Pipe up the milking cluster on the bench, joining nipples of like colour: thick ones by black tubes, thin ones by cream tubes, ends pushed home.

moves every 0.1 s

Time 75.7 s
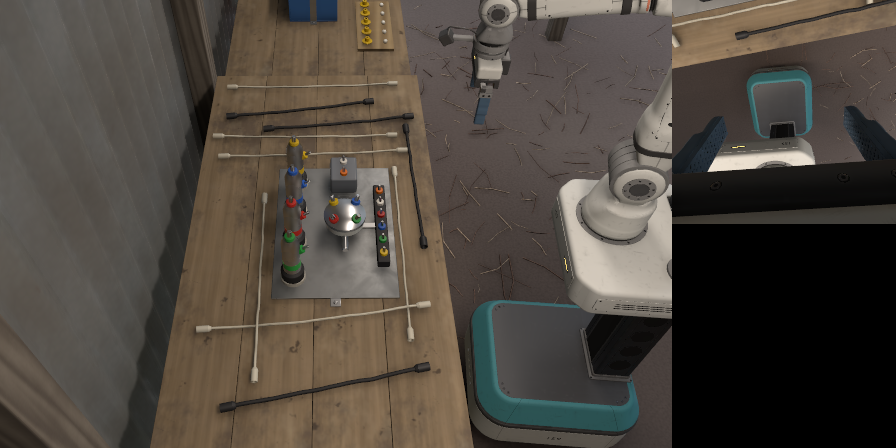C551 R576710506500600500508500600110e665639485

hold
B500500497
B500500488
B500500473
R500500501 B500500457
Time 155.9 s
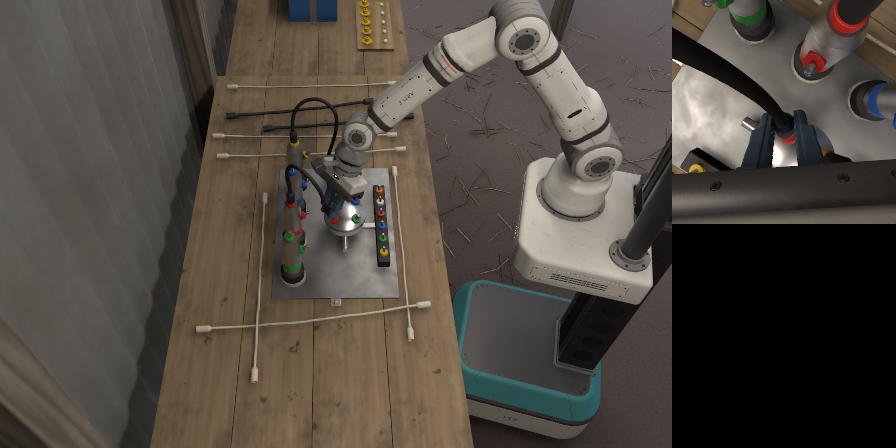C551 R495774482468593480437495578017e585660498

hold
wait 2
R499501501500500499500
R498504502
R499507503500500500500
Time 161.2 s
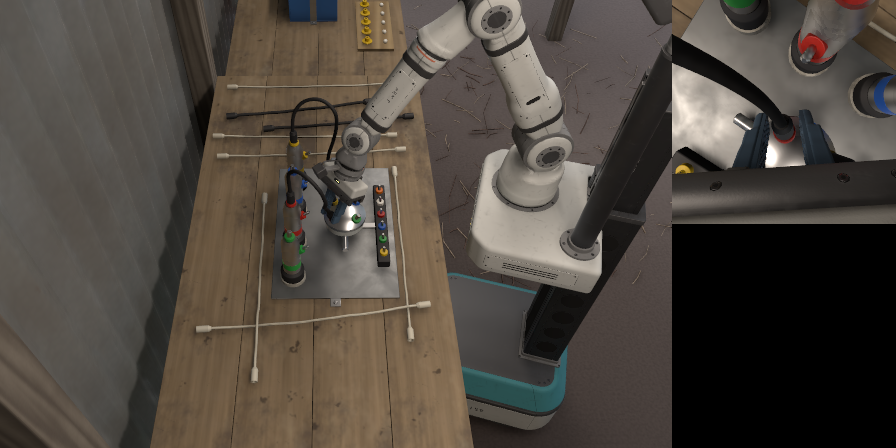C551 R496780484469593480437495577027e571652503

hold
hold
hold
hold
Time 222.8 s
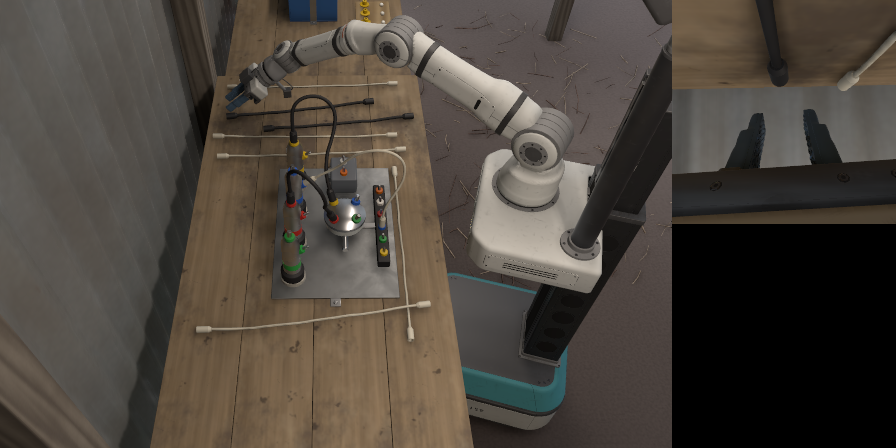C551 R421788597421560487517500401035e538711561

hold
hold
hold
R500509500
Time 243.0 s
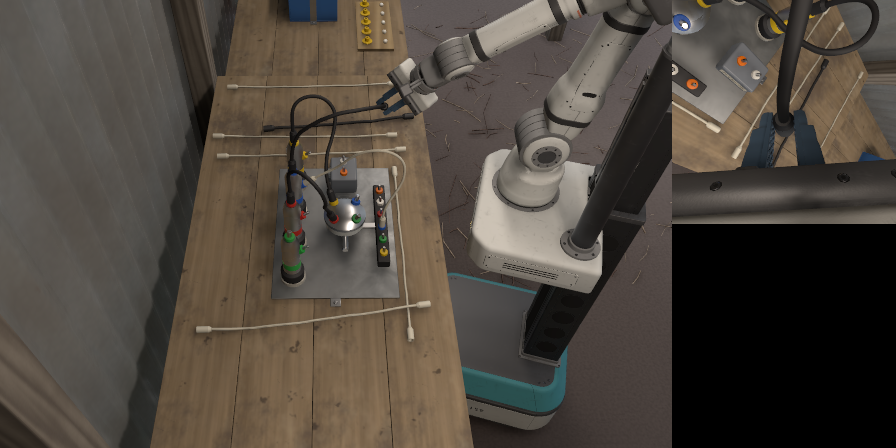C551 R526731528441576527442437551017e642642508

R470484486498488515500
R472487486496487514500
R472491486496485513500
R473496487496485513500
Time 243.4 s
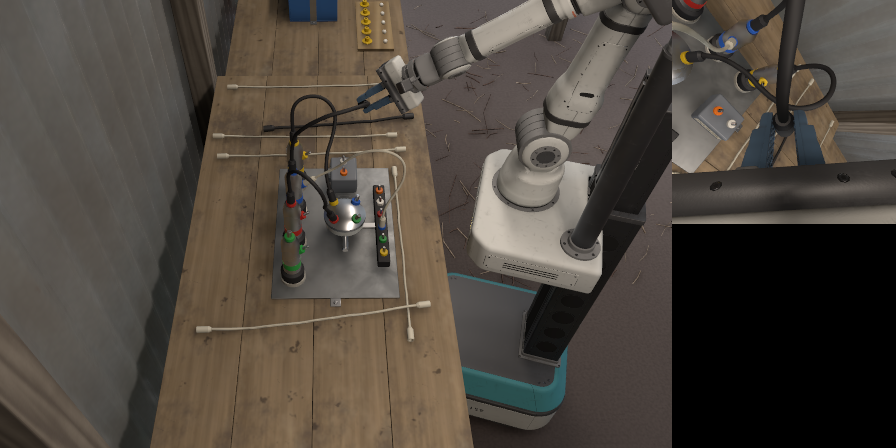C551 R514725522423562511447427543017e638641508

R474505488494485511500
R477513490491485508500
R485523491488485503500
R493530492486486499500
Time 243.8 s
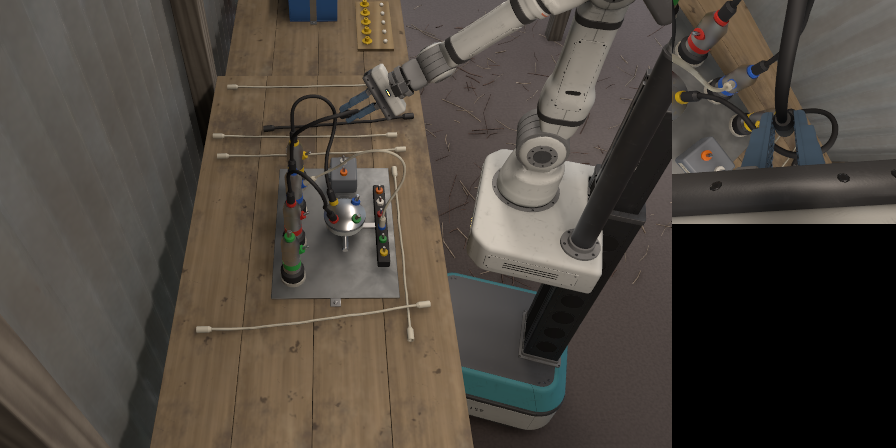C551 R505729518416553491448425540017e622639509

R501534493485488496500
R506535492484489494500
R511533490484490492500
R513531489485491492500
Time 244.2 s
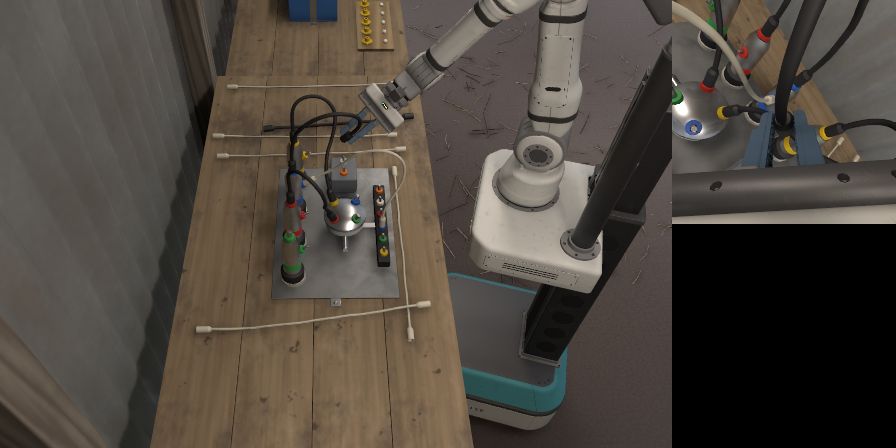C551 R506745515425554462434440546017e603641516

R516528488485491492500
R517527486485491491500
R518524485485491490500
R519522484485491491500
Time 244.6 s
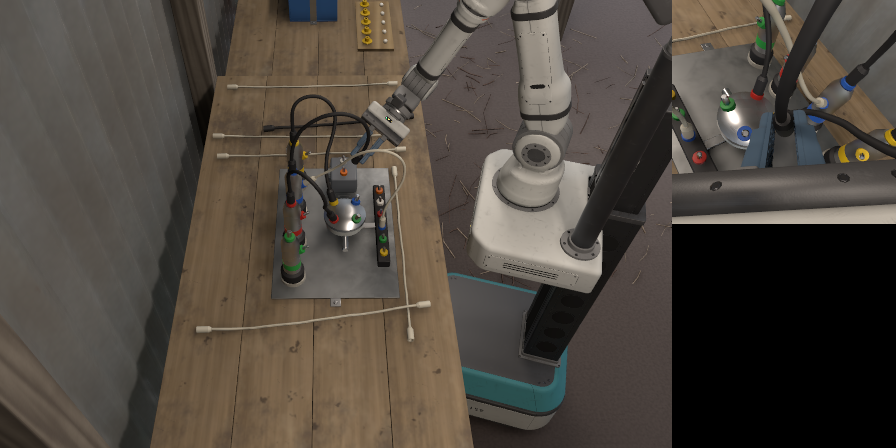C551 R512756510436552444423458548017e589645524

R515520486485491492500
R508518488485490492500
R501517491487490494500
R497517494489491495500
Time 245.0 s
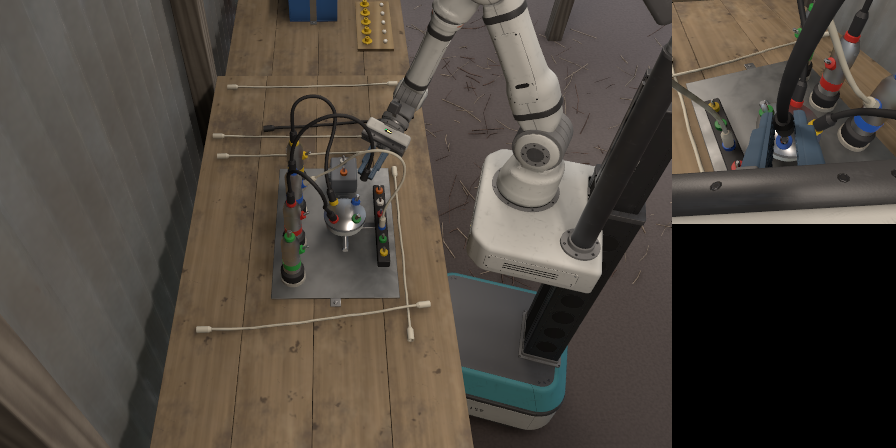C551 R517766504453544423412479542017e574653533

R495518494493494497500
R494518494497497499500
R496511496
R499504499
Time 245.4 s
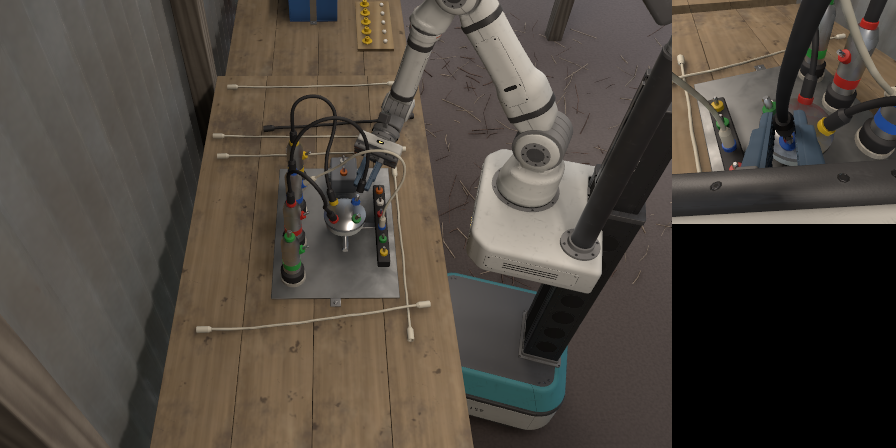C551 R515772502459540418409485538017e564661537

hold
hold
R499501502499500500500
R499504505
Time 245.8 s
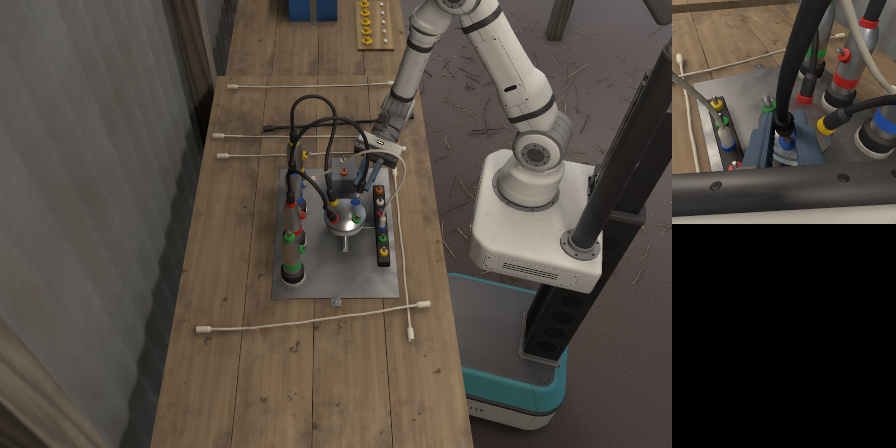C551 R515773502459539418409485538017e563661538

R499505504
R499505500
R498507497
R497509497
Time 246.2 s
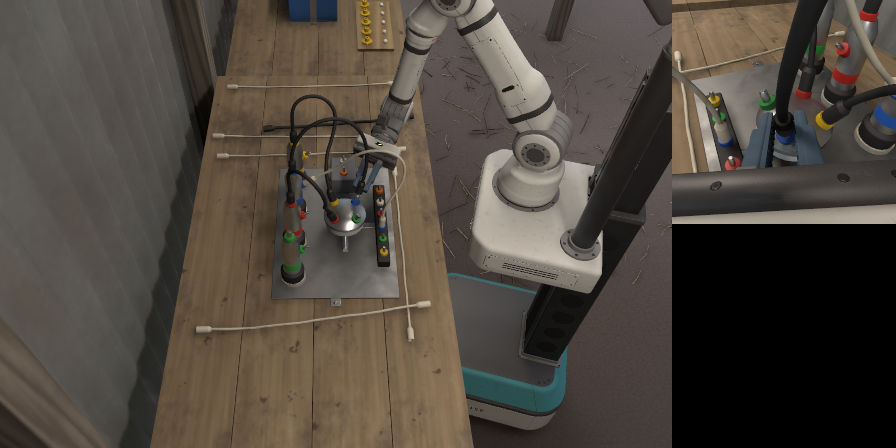C551 R514775502459539418409485538017e561663539

R497511497
R497511496
R496513496
R495514496
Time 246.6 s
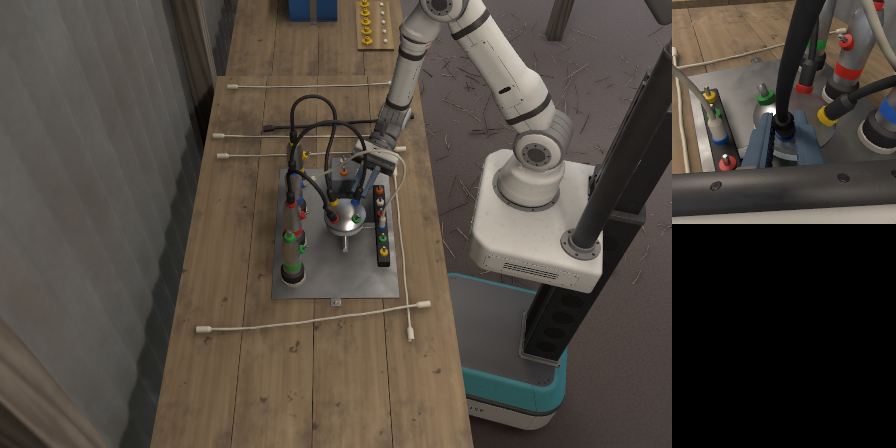C551 R513779501459538417409485538017e557667540

R494516495
R494517495
R494517495
R495516495
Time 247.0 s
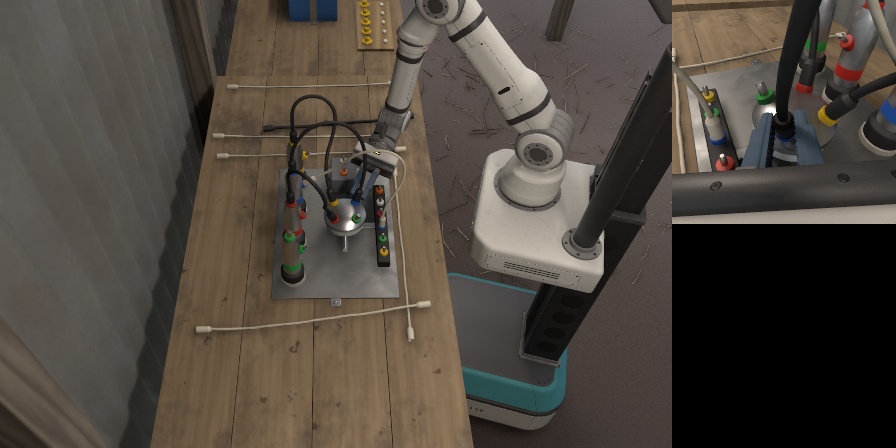C551 R513780501459535416409484538017e554669541

R496510497
R498505499
R499501500
R500498501
